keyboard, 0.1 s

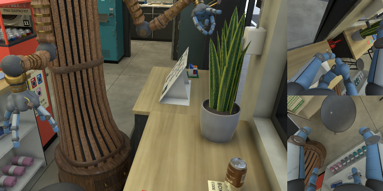R -480 590 845, 8 99 -9, -99 8 6, 195, tips 0 -110 179, 109 0 179, 0 109 179, -109 0 179. L 370 288 1392, 20 71 -68, 19 -71 -68, 105, tips 0 151 153, 13 -1 179, 0 26 114, -12 0 179. Base. Camera 1487, 0 45 89, 100 0 0

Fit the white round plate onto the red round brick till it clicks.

L> x1 B 7 -8 0.0
